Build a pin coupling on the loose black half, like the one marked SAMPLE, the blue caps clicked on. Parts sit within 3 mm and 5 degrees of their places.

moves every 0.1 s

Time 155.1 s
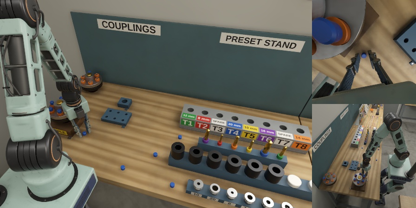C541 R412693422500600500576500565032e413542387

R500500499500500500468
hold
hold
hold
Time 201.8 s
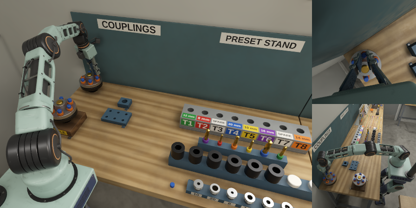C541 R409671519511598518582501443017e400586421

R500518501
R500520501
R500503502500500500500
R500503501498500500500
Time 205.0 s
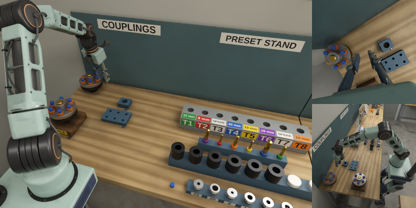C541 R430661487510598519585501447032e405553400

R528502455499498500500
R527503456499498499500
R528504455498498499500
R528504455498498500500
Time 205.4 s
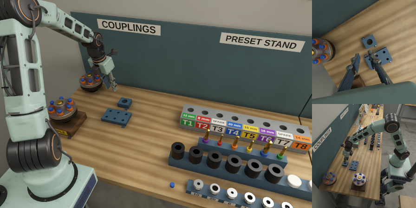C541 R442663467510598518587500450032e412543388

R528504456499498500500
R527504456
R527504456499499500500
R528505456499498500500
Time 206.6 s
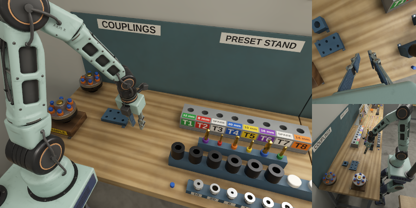C541 R479670409508598519591501458032e431532361

R527508456499498500500
R527509456499498500500
R528510456500498500500
R528510456500498499500
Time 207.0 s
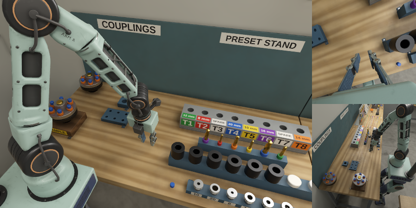C541 R490673393507598520592501460032e439532357

R528510456499498499500
R526511457499498500500e523507497
R527512457499498500500
R527513458499498499500
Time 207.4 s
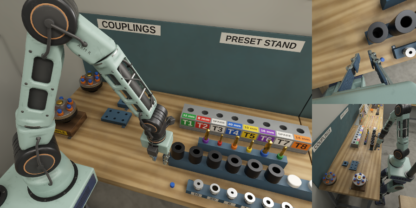C541 R504679371507598520593501464032e450535355

R525514460499498499500
R521514465499498500500
R517514472
R512513480500499499500
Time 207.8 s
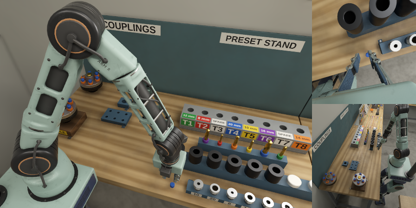C541 R513685357506598520594501466032e462540350

R507511489
R503508495
R501504498
hold
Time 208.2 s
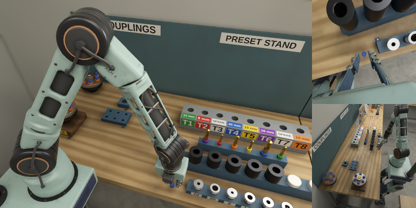C541 R514688355507598520594501466032e466543348

hold
hold
R500504501
R500508501
R500510501
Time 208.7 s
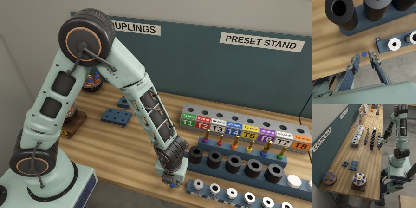C541 R514689355507598520594500466032e468544348

R500509500
R500506500
R500503500
hold
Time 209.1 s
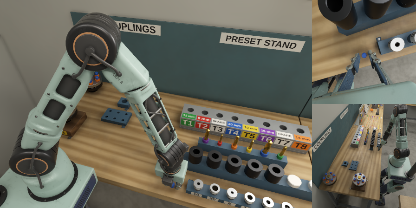C541 R514692355507598520594500466032e470545348

hold
R500500500500500500468
hold
hold
hold
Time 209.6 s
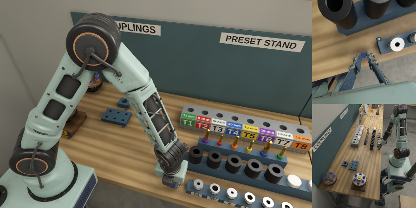C541 R514692355507598520594500466017e470545348

hold
hold
R500499501
R496496505
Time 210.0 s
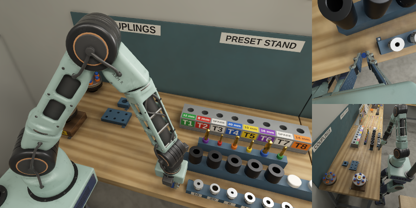C541 R514692355507598520594500466017e470545348

R491493511
R483490522500497500500
R477488531500494500500
R472488537500492501500
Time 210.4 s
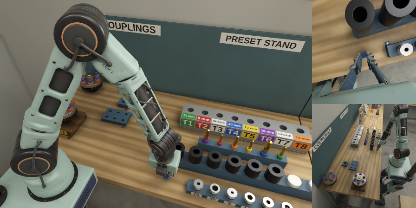C541 R507688364506598520595500470017e463541351

R470488540500490501500
R469488540500489501500
R469489541500489500500
R469489541500489500500
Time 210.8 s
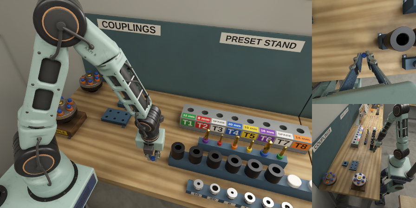C541 R493683382503598520599500486017e452536357

R469489541501490501500
R468490541501490501500
R468490542501489500500
R469490542500489500500
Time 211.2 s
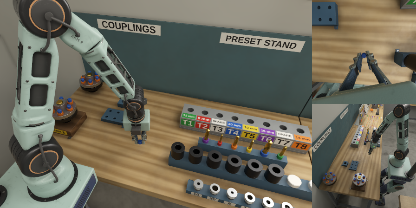C541 R479678400500598520600500502017e442534361

R469490542500489501500
R469491541501490501500
R470491541501490501500
R469491541501489500500
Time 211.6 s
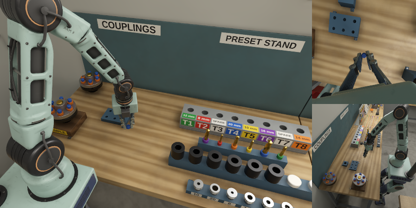C541 R465674418496598520598501518017e435534365

R469491542501489500500
R468491542501490501500e487503516
R469492541500490501500e488504517
R468492542500489500500
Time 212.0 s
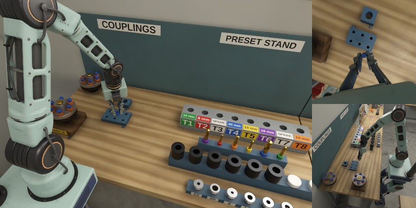C541 R451670436492598519594501533017e430535372

R469492542501489500500
R468492542501489500500
R468492542501490501500
R469493541501490501500
